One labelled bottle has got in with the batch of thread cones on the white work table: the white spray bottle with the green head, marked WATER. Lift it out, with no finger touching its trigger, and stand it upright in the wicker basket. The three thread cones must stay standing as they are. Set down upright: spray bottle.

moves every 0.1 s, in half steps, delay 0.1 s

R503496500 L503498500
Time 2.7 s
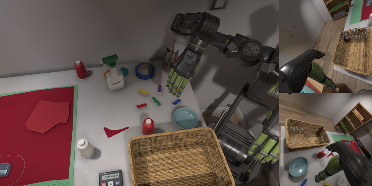C554 R540647367500600500440500420096t515488623i521606624m504606625r487607622l472604602e548640450 L587636308501600500559499580096t515512623i521394624m504394625r487393622l472396602e667595288

hold
Ri501500500r500489501l500498501
Ri502500500m501500500r500458494l502476507
Ri502500500m502500500r502437467l506446496
Rm502500500r503449447l507439468
Rr502477457l505461455
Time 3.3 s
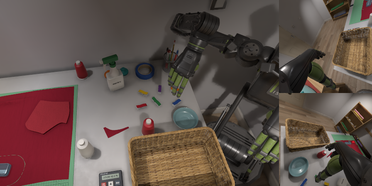C554 R540647367500600500440500420096t515488623i523605624m505606625r488550602l476562606e548640450 L587636308501600500559499580096t515512623i521394624m504394625r487393622l472396602e667595289

Rl501489465
Rl500500486
Rt500501500i501499500m500499500r500501495l500501493
R495494497500504500500t500503501i500495501m500498500 L504498499
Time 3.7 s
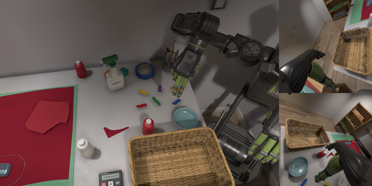C554 R540647367500600500440500420096t515488623i523606624m506606625r490539571l478538563e548640450 L587636308501600500559499580096t515512623i521394624m504394625r487393622l472396602e667595289

R481490493500510500500t500513503i500491503m500493501l501501497 L507498499
R461486491500518500500t500508502i500496501m500498500 L507498496
R444482493501528502500t500514503i500493502m500495501r500500497l501501498 L509498495
R439482500501534502500t500497499i500503499m500501499r500500499l500500501e480508464 L512498492
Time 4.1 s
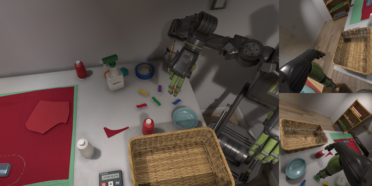C554 R534645366500600500432500426087t515498625i523598627m506602626r490540566l479539559e542646440 L587635307501600500559500580096t515512623i521394624m504394625r487393622l472396602e668595288

R440484507500536500500t500502500i500504499m500497500r500500499l500500499e491494487 L515498493
R442488515498538501500t500505500i500503499m500496500r500500497l500500498e497490497 L518498493
R446490520500538503500t500494499i500504499m500501500r500500501l500500501e496494498 L519498492
R450492522501536502500m500502500 L519496489
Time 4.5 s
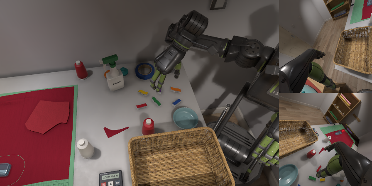C554 R520643368500600500415500448080t515502626i523596627m506598626r490540563l479539557e541645437 L590636305501600500559500580096t515512623i521394624m504394625r487393622l472396602e670596286

R453494522500536500500r500500502l500500502 L521498487
R456496525500538500500r500500501 L522498486
R458496528500538503500e501492504 L524498485
R459496530500538503500e506482513 L525498483e510498494
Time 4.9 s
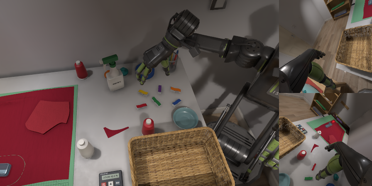C554 R510643373501600500405501470093t515493625i523601626m506601626r490540566l478539560e540645436 L593636303501600500559500580096t515512623i521394624m504394625r487393622l472396602e674596284

R461498531500538500500e507478515 L528498484e522504489
R464500531500536500500e506478513 L528498484e525506489
R465498533500536500500e506478510 L530496482
R466498531500538500500 L528498481
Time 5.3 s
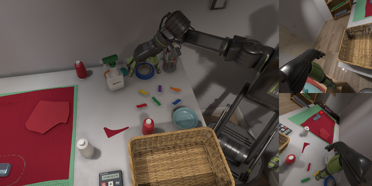C554 R500643380500600500400500502094t515492624i523601626m506601626r490540566l478539560e541639438 L599636299501600500559500580096t515512623i521394624m504394625r487393622l472396602e681596280

R466502531501538502500e503484503 L527498482
R466502534501536502500e507480505 L527500482
R466500537500536500500e508472506 L528496484
R467500536500538500500e507470505 L528496484
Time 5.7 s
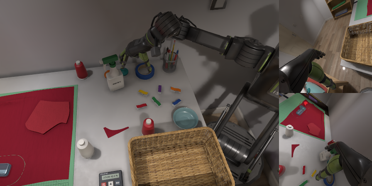C554 R492643388500600500404500529094t515492624i523601626m506601626r490540566l478539560e542635440 L605636294501600500559500580096t515512623i521394624m504394625r487393622l472396602e686598278

R467502536500538500500e505476503 L528498484
R467502536500536500500e502478496 L524498485
R466504540500536500500e502482496 L521498485
R466504543501538502500e500486494 L521498487
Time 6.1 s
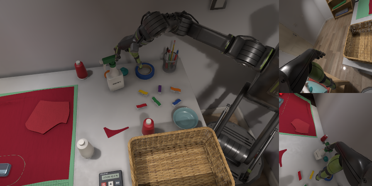C554 R484644396501600500416501555094t515492624i523601626m506601626r490540566l478539560e543630439 L610636291501600500559500580096t515512623i521394624m504394625r487393622l472396602e692599276

R466502543501538502500e498486489 L521498490
R465504546500538500500e497484484 L518498490
R464504547500536500500e496488483 L516498491
R462506551500536500500 L515498493
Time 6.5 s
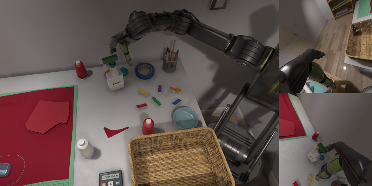C554 R476646406501600500436501576094t515492624i523601626m506601626r490540566l478539560e542626436 L613636288501600500559500580096t515512623i521394624m504394625r487393622l472396602e695600275

R461506552501534502500 L510498494
R465506548501528502500 L509498495
R474502538500522500500 L509498498
R485500523500512500500 L507498499
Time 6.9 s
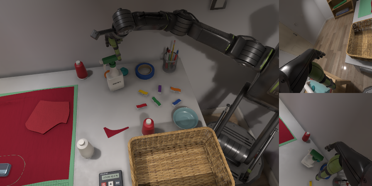C554 R468647416501600500453500588094t515492624i523601626m506601626r490540566l478539560e541625432 L614636287501600500559500580096t515512623i521394624m504394625r487393622l472396602e697601274

R497498508501504502500
L504498499
hold
hold
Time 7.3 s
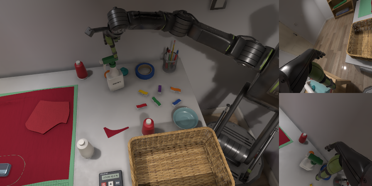C554 R466648419500600500458500591094t515492624i523601626m506601626r490540566l478539560e541624430 L615636287501600500559500580096t515512623i521394624m504394625r487393622l472396602e697601274

hold
R506496500
R506494500 L506496500
R506494500
hold
L504498502
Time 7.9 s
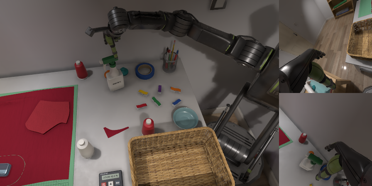C554 R466647419500600500458500591094t515492624i523601626m506601626r490540566l478539560e541624431 L615635287501600500559500580096t515512623i521394624m504394625r487393622l472396602e698601274

hold
R503500503t500506500i500496500m500494500
R497510508t500511500i500491500m500489500
R492524515t500511500i500491500m500489500
R490548516498500501500t500510499i500491499m500489499
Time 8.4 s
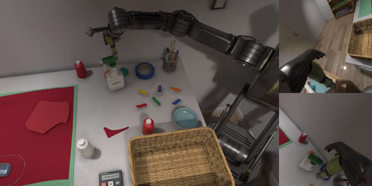C554 R465649420500600500458500591078t515501625i523594626m506593626r490540566l478539560e541625431 L615635287501600500559500580096t515512623i521394624m504394625r487393622l472396602e698601274

R492566515t500510500i500491500m500488500
R498568510t500511500i500491500m500488500
R501558502t500511500i501489500m500488500
R504542499t500510500i500490500m500488500
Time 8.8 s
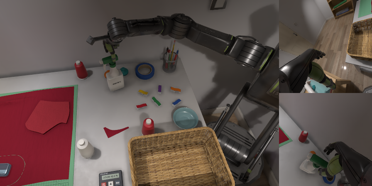C554 R463663423500600500458500591052t515513625i523583626m506578626r490540566l478539560e541632435 L615635287501600500559500580096t515512623i521394624m504394625r487393622l472396602e698601274

R504526499t500509500i500488500m500488500
R503510500t500509500i500487500m500488500
R503502500t500498500i500486500m500494500
Ri500493500m500494500
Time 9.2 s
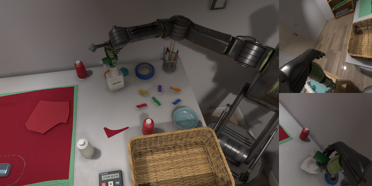C554 R464668422500600500458500591029t515521625i524567626m506564626r490540565l478539560e541633436 L616635287501600500559500580096t515512623i521394624m504394625r487393622l472396602e698601274

Rt500503499i500498499m500499499
Rt501513498i499497498m500495498r500500499l501500499
Rt502525494i499491497m500492496r500501498l501500497
Rt503534489i498486495m500487494r500500497
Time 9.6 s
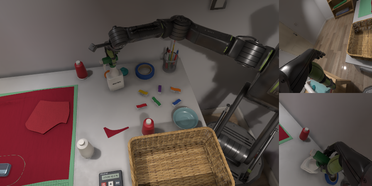C554 R464668422500600500458500591021t515523624i523561625m506559624r490541564l479539559e541633436 L615635287501600500559500580096t515512623i521394624m504394625r487393622l472396602e697601274

Rt502530489m499488494r500500497l501500497
Rt502530489i498487495m499485493r500500497
Rr500500497l501500498
R503498503t502528490m500486493l500500498
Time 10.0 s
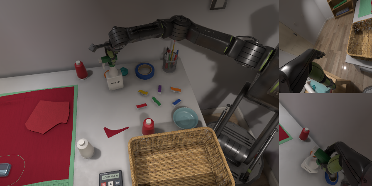C554 R464668422500600500458500591016t516528624i523559624m506558624r490541561l479539555e541633436 L616635287501600500559500580096t515512623i521394624m504394625r487393622l472396602e697601274

R503488503t502526491i498488496m500487494r500501497l500500498e503488500
R503470500t501524492l500500498e500482494
R503444500t501521493i498489496r500501498l500501498
R504424499t501518494m498487493r500501498
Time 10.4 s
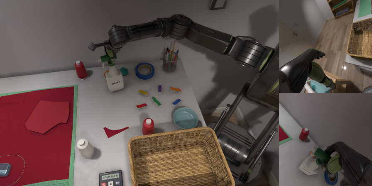C554 R463666423500600500458500591015t516529624i524560625m507559625r490541558l479539553e541632436 L615635287501600500559500580096t515512623i521394624m504394625r487393622l472396602e697601274

R506404500t502516495m499496498l500501499
R506394498t502515495i498490496m499498499r499501499l500501499
R511392491t502514496m500499500r499501499
R517400483t502513496l500501499
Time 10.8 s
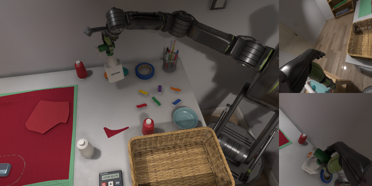C554 R464645422500600500458500591013t515530624i524560625m506554622r490542556l478541551e541621428 L615635287501600500559500580096t515512623i521394624m504394625r487393622l472396602e698601274

R525420468
R531444460t502516496i498487496m500496500e509466479
R528468462e508476491
R522484473e507482496
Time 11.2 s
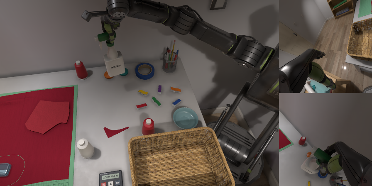C554 R468630414500600500458500591013t515529624i524560625m506554623r490543556l478542551e542613423 L615635287501600500559500580096t515512623i521394624m504394625r487393622l472396602e698601274

R512494487e504490499
Rt503515496i498491497m500499500
Rt503513496i498492497m500500501
Rt502511497
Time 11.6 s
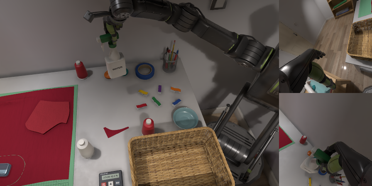C554 R470629412500600500458500591013t515528624i524559625m506553623r490543556l478542551e543612423 L615635287501600500559500580096t515512623i521394624m504394625r487393622l472396602e698601274

R506496498500498500500t501509498i498493498m500501501
R514496488500496500500e504496505
R522496476500492500500t501508498m500501501e509490511
R532494457498488501500i499493498m500502501e512484514
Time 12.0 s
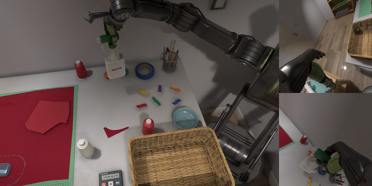C554 R471629411500600500457500590014t516528624i524560626m506554624r490543556l478542551e543612423 L615635287501600500559500580096t515512623i521394624m504394625r487393622l472396602e698601274

R543494442498482501500t501507498i499494498r500500501l501500501e512482514
R552496426500474500500e512482511
R559496418500468500500e508488506
R559494415500464500500i498492497m500500499e506488500
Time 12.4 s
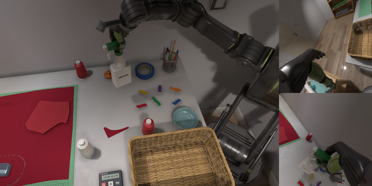C554 R480629396499600500442500582014t516528624i524560626m506555625r490543556l478542552e546608427 L615635287501600500559500580096t515512623i521394624m504394625r487393622l472396602e698601274

R556494418499464498500t502509498i498491497m500499500
R554496422499462498500
R553496423500462500500t502511498m500499500r500500499l500500499
R552494426500464500500
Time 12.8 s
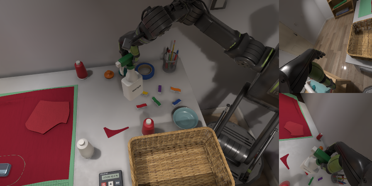C554 R490629380500600500424500565014t516528624i523559626m506555625r490543557l478542552e547606426 L615635287501600500559500580096t515512623i521394624m504394625r487393622l472396602e698601274

R551494427500464500500
R549496429499462498500t501509497i499492497
R548496430497462500500t501508498i499493498r500501500
R549496431498464501500t501507498
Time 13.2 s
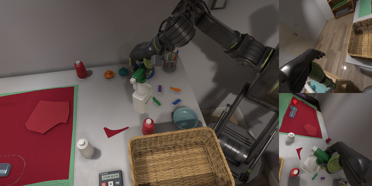C554 R500629363500600500409500542014t516528625i523560626m506555625r490543556l478542551e546605422 L615635287501600500559500580096t515512623i521394624m504394625r487393622l472396602e697601274

R549496431500464500500t501508498i499492497
R549494429500462500500e505484472
R548494427498462501500e506482471
R552494426498464501500t502509498e507484468
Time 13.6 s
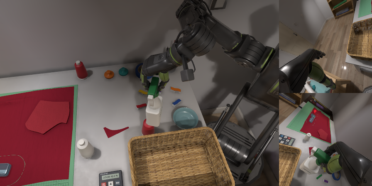C554 R511629345500600500401500511014t516528624i524559625m506555624r490543556l478542551e547601415 L615635287501600500559500580096t515512623i521394624m504394625r487393622l472396602e697601274

R554496425499464498500t502510498i498492497e504486462
R553496420499464498500t502511498e505488456
R555498416500464500500e506488452
R557506416500464500500i498491497e507490449
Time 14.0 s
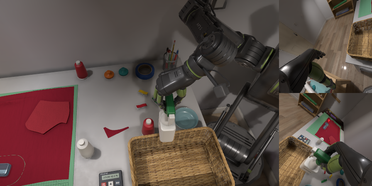C554 R521629330500600500401500487014t516528625i524559625m506555624r490543556l478542551e548599409 L615635287501600500559500580096t515512623i521394624m504394625r487393622l472396602e697601274

R557516416497466500500t502509498i499492498e507496449
R549540429497472500500t502508498i499493498e499508456
R538568443500478500500m500501500e491518465
R522586468500488500500t501506498i499494498l500500501e485526479
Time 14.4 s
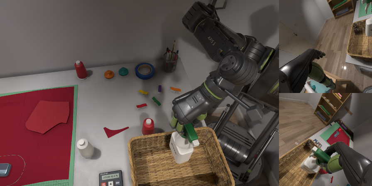C554 R533637310500600500408500461014t516528625i524560626m506555625r490543556l478542551e548599396 L616635287501600500559500580096t515512623i521394624m504394625r487393622l472396602e697601274

R510596487r500499501e481532490
R503592497i499495498r500499502l501499501e480532496
R501578502t502508498i498492497m500499500e485528497
R503560503t502510498m500498500r500501500l501500500e489522496
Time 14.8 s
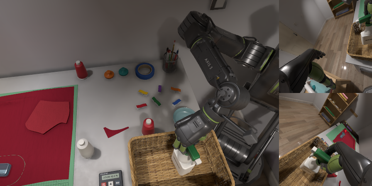C554 R535655307500600501409501457015t516528624i524560626m506556625r490542557l478541552e545604395 L615635287501600500559500580096t515512623i521394624m504394625r487393622l472396602e697601274

R504542502t502511498i498491497m500497499r500501499
R503528500l500501499
R501520502t502512497i498490497r500500499
R501508502t502511497i499491497
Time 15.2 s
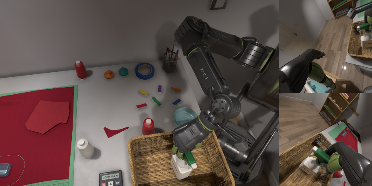C554 R535666307500600500409500457014t516528625i523559625m506554624r490543557l478542551e543609394 L616635287501600500559500580096t515512623i521394624m504394625r487393622l472396602e697601274

Rm500500501
Rt501511498i499493498 L500500500
Rm500501501
Rt501510498
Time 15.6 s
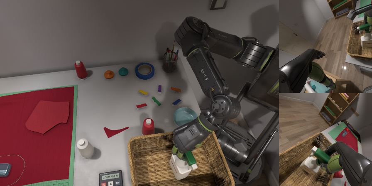C554 R535666307500600500410500457014t516527625i524559625m506554624r490543556l478542551e543609394 L616635287501600500559500580096t515512623i521394624m504394625r487393622l472396602e697601274

hold
Rt501509498i499494498m500502502
Rt501508498l500500501
Ri499495498r500499501
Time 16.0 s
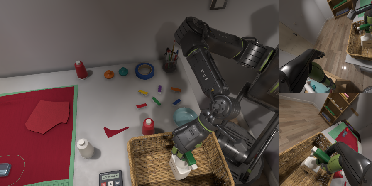C554 R535666307500600500410500457014t516527625i524559626m506554624r490543556l478542551e543609394 L616635287501600500559500580096t515512623i521394624m504394625r487393622l472396602e697601274

Rt501507498r500499502l501499502
hold
Rt501509498i499494498
Rt501511498i499493498m500502501
Rt501512498r500501499l500501499
Rm500501501r499501498
Rt501506499i499496499r500500499l500500499
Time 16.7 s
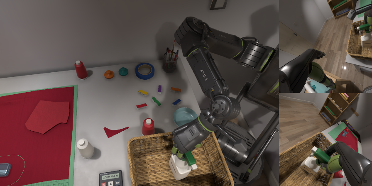C554 R535666307500600500410500457014t516527625i524559626m506554624r490543557l478542552e543609394 L616635287501600500559500580096t515512623i521394624m504394625r487393622l472396602e697601274

R501502504t500500499i500499500m500499500r500499501l500499501
R501498504t500497500i500502500m500502500
Rt500496500i500504500m500504500
R501492502t500492500i500511500m500515501r500500502l501500501
R504480502t500482499i500522499m500524501r500499504l500500502
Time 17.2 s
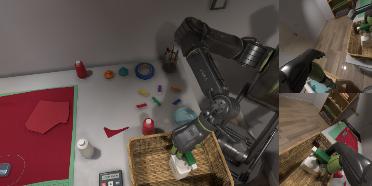C554 R535667307500600500409501458020t516524625i524562626m506557624r490542558l478541553e543609394 L615635287501600500559500580096t515512623i521394624m504394625r487393622l472396602e697601274

R504464502t499473499i500530499m500534501r500499505
R503446503t499471499i499532500m500538501r500499505
R504430505i499522500m500527500r500499503l500500502e514474507
R512420511t500490498r500500502e518468511
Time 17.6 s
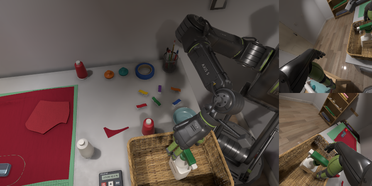C554 R535658307501600500409501458090t515493624i524599626m506598626r490541564l478541555e544607395 L615635287501600500559500580096t515512623i521394624m504394625r487393622l472396602e697601274

R518420518t500497499i500504498e516470515
R521428524i500503499r500500501l500500502
R520444523
R516462518l501499503
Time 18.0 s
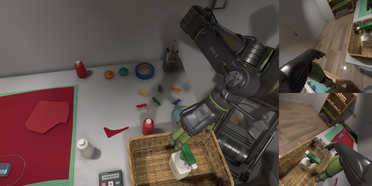C554 R538642311500600500409500458096t515488623i523606624m506606625r490540566l478540558e547600398 L616635287501600500559500580096t515512623i521394624m504394625r487393622l472396602e697601274

R510476512
Rl501499501
hold
hold
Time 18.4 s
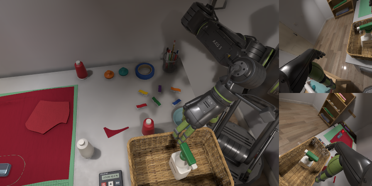C554 R540638313500600500409500458096t515487623i523606624m506606625r490540566l479539560e548599400 L615635287501600500559500580096t515512623i521394624m504394625r487393622l472396602e697601274

hold
hold
hold
hold
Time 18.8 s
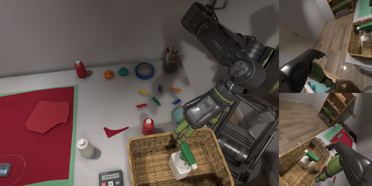C554 R540638313501600500409501458096t515487623i523606624m506606625r490540566l479539560e548599400 L615635287501600500559500580096t515512623i521394624m504394625r487393622l472396602e697601274

hold
hold
hold
hold
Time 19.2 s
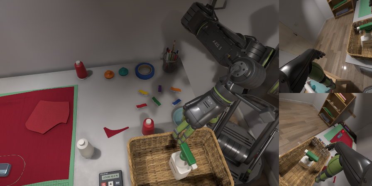C554 R540638313501600500409501458096t515487623i523606624m506606625r490540566l479539560e548599400 L615635287501600500559500580096t515512623i521394624m504394625r487393622l472396602e697601274

done
